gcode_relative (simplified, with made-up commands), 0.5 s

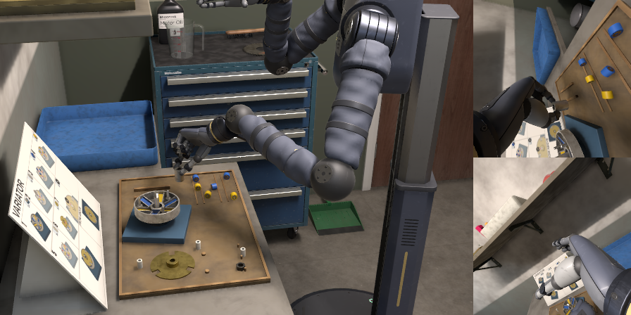R 426 53 1419, 21 97 -11, 96 -19 19, 96, tips 15 -12 123, 21 106 124, 4 106 125, -13 107 122, -28 104 102. L 524 201 1006, 54 40 -74, -60 80 0, 9, tips 15 -30 124, 15 -63 125, 7 -44 66, -10 -41 58, -22 -41 53. Camera 218 1548 1769, 10 -88 -47, -99 -11 0

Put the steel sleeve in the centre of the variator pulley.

T2 G91 G1 X21.1 Y86.3 Z41.1 A-0.1 B0.1 C20.0 S0.0
T2 M100 (middle) 0.1 -1.1 -2.2
T2 M100 (ring) 0.1 -1.1 -0.9
T2 M100 (little) -0.2 -0.5 -1.1
